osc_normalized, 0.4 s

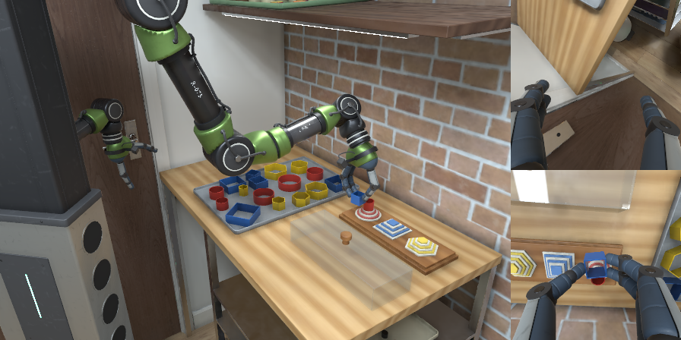R 343 -643 111, 0 1 -100, 63 78 0, 25, tips 0 -22 145, 12 21 147, -12 21 146. L 457 78 100, 53 -27 -80, -76 27 -60, 126, tips 0 75 145, 12 -74 147, -12 -74 147. Base. Camera -713 -603 682, 88 21 -43, 21 -98 -4

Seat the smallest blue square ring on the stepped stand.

[-0.124, -0.395, -0.025, -0.002, 0.002, -0.170, 0.83, 0.000, 0.000, 0.000, 0.000, 0.000, 0.000, 0.000, 0.000, 0.000, 0.000, 0.000, 0.000, 0.000, 0.000, 0.000, -1.00, 0.000, 0.000, 0.000, 0.000, 0.000, 0.000, 0.000, 0.000, 0.000, 0.000, 0.000, 0.000]
